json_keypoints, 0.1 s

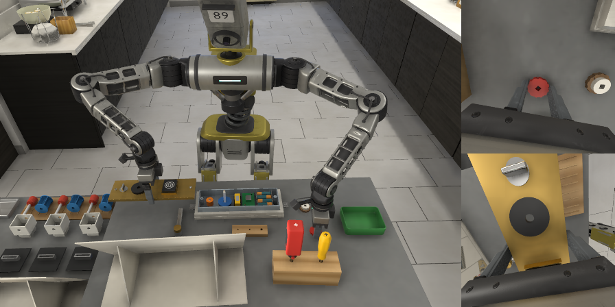R 353 -262 96, 0 0 -100, -100 -9 0, 97. L 428 306 14, 0 0 -100, -100 5 0, 38. Base. Camera 1195 113 948, -78 -9 -62, -9 100 -3
{"right": {"points": [352.3, -261.9, 215.6, 410.7, -256.4, 95.7, 294.4, -266.8, 95.4]}, "left": {"points": [428.2, 306.2, 133.9, 398.9, 308.0, 13.9, 457.1, 304.9, 13.8]}, "base": [0.0, 0.0, 0.000]}

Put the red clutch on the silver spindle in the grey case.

{"right": {"points": [352.4, -261.7, 217.2, 405.9, -256.6, 97.4, 299.5, -266.1, 97.0]}, "left": {"points": [427.7, 305.8, 140.4, 403.6, 307.3, 20.4, 451.8, 304.8, 20.4]}, "base": [-0.2, 0.0, 0.000]}
